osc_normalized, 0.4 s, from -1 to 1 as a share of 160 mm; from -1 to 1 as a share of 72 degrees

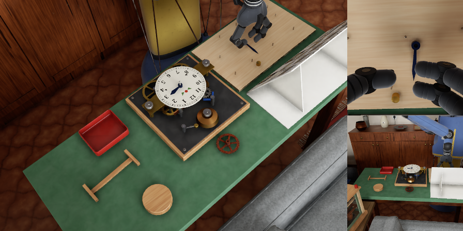R 578 49 884, 0 0 -100, -20 98 0, 22, tips 0 -23 159, 15 21 160, -15 21 160. Camera 1396 -489 1929, -52 13 -84, 39 91 -10

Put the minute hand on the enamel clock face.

[-0.032, 0.096, -0.031, -0.003, 0.005, 0.059, 0.71, 0.000, 0.000, 0.000, 0.000, 0.000, 0.000, 0.000, 0.000, 0.000]
